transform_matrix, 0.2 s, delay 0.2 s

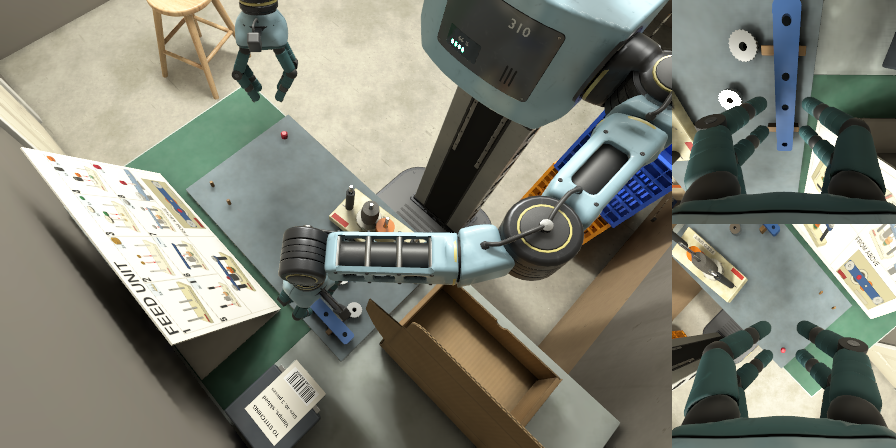R 398 -241 245, 26 28 -93, 74 -68 0, 26, tips 19 -21 131, 19 21 131, -19 21 131, -19 -21 131. L 565 49 63, -1 0 -100, 100 0 -1, 35, tips 19 26 131, 19 -25 131, -19 -25 131, -19 26 131. Base. Camera 673 217 847, -28 -28 -92, -73 69 1
right matrix: 0.625 0.737 0.258 0.398 0.682 -0.676 0.278 -0.241 0.380 0.002 -0.925 0.245; gripper: 0.026; thumb: 0.019 -0.021 0.131; index: 0.019 0.021 0.131; middle: -0.019 0.021 0.131; ring: -0.019 -0.021 0.131
left matrix: 0.001 1.000 -0.007 0.565 1.000 -0.001 0.002 0.049 0.002 -0.007 -1.000 0.063; gripper: 0.035; thumb: 0.019 0.026 0.131; index: 0.019 -0.025 0.131; middle: -0.019 -0.025 0.131; ring: -0.019 0.026 0.131
base: 0.000 0.000 0.000

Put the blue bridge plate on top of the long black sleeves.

right matrix: 0.625 0.737 0.258 0.398 0.682 -0.676 0.279 -0.240 0.380 0.002 -0.925 0.245; ring: -0.019 -0.022 0.132
left matrix: 0.002 1.000 -0.002 0.566 1.000 -0.002 0.001 0.051 0.001 -0.002 -1.000 0.058; gripper: 0.036; index: 0.019 -0.026 0.131; middle: -0.019 -0.026 0.131
